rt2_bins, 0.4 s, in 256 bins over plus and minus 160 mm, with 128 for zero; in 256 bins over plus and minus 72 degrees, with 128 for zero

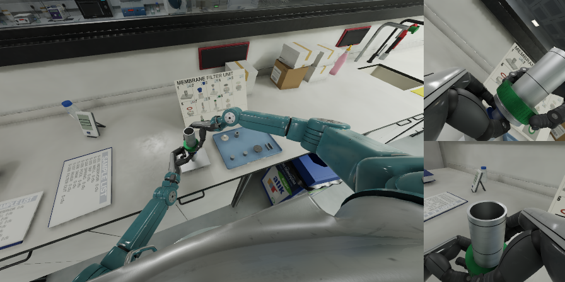R 486 -65 154, -26 58 -77, 92 40 -1, 62, tips 16 6 124, 22 83 125, 4 83 125. L 480 -55 112, 37 -93 -2, -93 -37 -1, 10, tips 16 -29 124, 16 -63 126, 7 -45 65. Base. Camera 92 -25 653, 59 -20 -78, -33 -95 0

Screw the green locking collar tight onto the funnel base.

0 126 129 129 128 128 90 131 128 128 128 128 128 128 128 128 128 128 128 128 128 128 128 255 128 128 128 128 128 128 128 128 128 128 128 128
